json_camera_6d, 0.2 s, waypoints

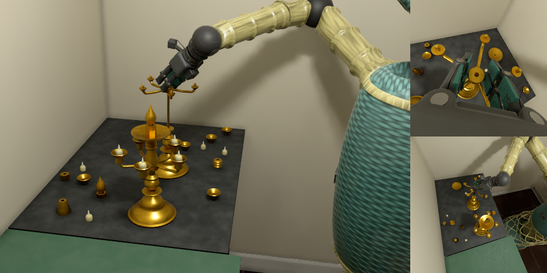R -120 -178 1451, -54 42 73, 69 -28 67, 35. Camera 772, 3 -91 -42
{"arm": {"position": [-0.120, -0.178, 1.451], "rotation": [-0.483, -0.865, 0.136, 0.691, -0.280, 0.667], "gripper": 0.035}}

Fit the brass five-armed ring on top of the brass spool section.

{"arm": {"position": [-0.121, -0.175, 1.454], "rotation": [-0.481, -0.866, 0.135, 0.691, -0.280, 0.667], "gripper": 0.024}}
